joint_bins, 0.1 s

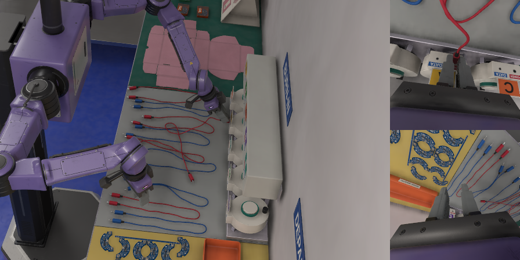R joints 97 101 88 123 -53 -103 14, 386 -415 1035, 14 11 -98, -64 76 0, 27. L joints 93 30 56 87 -114 -52 97, 637 151 866, 58 0 -82, 0 100 0, 12. Torso joints 800. Base. Camera 499 -1442 2329, 1 72 -70, 99 7 9

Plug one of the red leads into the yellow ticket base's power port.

128 128 128 128 128 128 128 73 128 128 128 128 128 128 128 0 128 128 128 128
